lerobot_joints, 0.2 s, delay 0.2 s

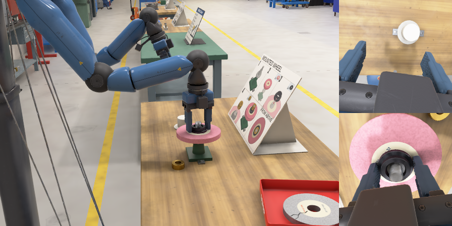R joints 4 29 75 0 -104 71, 604 -252 105, 0 0 -100, -97 -26 0, 57. L joints -15 16 117 0 -111 9, 540 92 230, 36 -10 -93, -12 -99 6, 94. Torso joints 802. Base. Camera 444 -1521 597, 5 94 -33, 100 -6 -3
{"right_j1.pos": 4.0, "right_j2.pos": 28.8, "right_j3.pos": 75.4, "right_j4.pos": 0.1, "right_j5.pos": -104.2, "right_j6.pos": 70.9, "right_grip.pos": 61, "left_j1.pos": -15.1, "left_j2.pos": 15.8, "left_j3.pos": 117.2, "left_j4.pos": -0.1, "left_j5.pos": -111.0, "left_j6.pos": 8.9, "left_grip.pos": 100, "t1.pos": 801.9, "forward.pos": 0.0, "left.pos": 0.0, "turn_left.pos": 0.0}

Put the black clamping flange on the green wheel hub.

{"right_j1.pos": 4.0, "right_j2.pos": 28.8, "right_j3.pos": 75.4, "right_j4.pos": 0.1, "right_j5.pos": -104.1, "right_j6.pos": 70.9, "right_grip.pos": 75, "left_j1.pos": -15.1, "left_j2.pos": 15.8, "left_j3.pos": 117.2, "left_j4.pos": -0.1, "left_j5.pos": -111.0, "left_j6.pos": 8.9, "left_grip.pos": 100, "t1.pos": 801.9, "forward.pos": 0.0, "left.pos": 0.1, "turn_left.pos": 0.0}
